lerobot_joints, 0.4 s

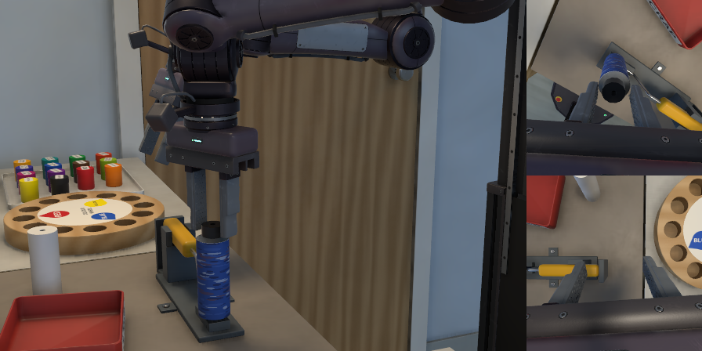R joints -15 0 6 115 -5 -75 5, 460 -264 184, 42 -4 -91, -10 -99 0, 69. L joints 51 1 -61 52 -83 -47 146, 496 -14 143, 0 0 -100, 32 -95 0, 39. Torso joints 945. Base. Camera 913 781 428, -51 -83 -24, -85 53 -1
{"right_j1.pos": -14.9, "right_j2.pos": -0.3, "right_j3.pos": 6.0, "right_j4.pos": 115.0, "right_j5.pos": -4.7, "right_j6.pos": -74.9, "right_j7.pos": 5.1, "right_grip.pos": 63, "left_j1.pos": 51.1, "left_j2.pos": 0.8, "left_j3.pos": -60.6, "left_j4.pos": 52.3, "left_j5.pos": -82.6, "left_j6.pos": -46.7, "left_j7.pos": 146.4, "left_grip.pos": 36, "t1.pos": 945.4, "forward.pos": 0.0, "left.pos": 0.0, "turn_left.pos": 0.0}

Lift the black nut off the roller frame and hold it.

{"right_j1.pos": -14.9, "right_j2.pos": -0.4, "right_j3.pos": 6.1, "right_j4.pos": 115.0, "right_j5.pos": -4.7, "right_j6.pos": -74.9, "right_j7.pos": 5.1, "right_grip.pos": 63, "left_j1.pos": 52.3, "left_j2.pos": 0.9, "left_j3.pos": -63.0, "left_j4.pos": 52.2, "left_j5.pos": -82.1, "left_j6.pos": -44.5, "left_j7.pos": 135.2, "left_grip.pos": 36, "t1.pos": 945.5, "forward.pos": 0.0, "left.pos": 0.1, "turn_left.pos": 0.0}
